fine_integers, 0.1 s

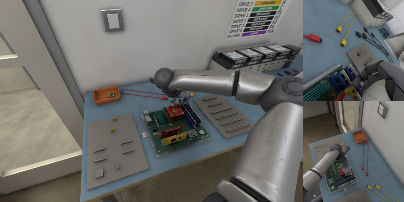R 439 -364 58, 0 1 -100, 0 -100 -1, 11, tips 15 23 90, 14 56 91, 5 37 62, -8 34 55. Base. Head -30 42. Camera 123 -44 475, 64 -37 -67, -50 -87 0
43920,-36365,5822,-31352,7,9,1080,1484,2296,9026,1436,5600,9143,503,3672,6214,-807,3394,5533,0,0,0,-5248,7324

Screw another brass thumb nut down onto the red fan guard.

44072,-36202,5856,-29898,-9420,36,1121,1482,2245,9036,1405,5583,9138,474,3702,6211,-805,3394,5543,-8,-10,-1,-5269,7324
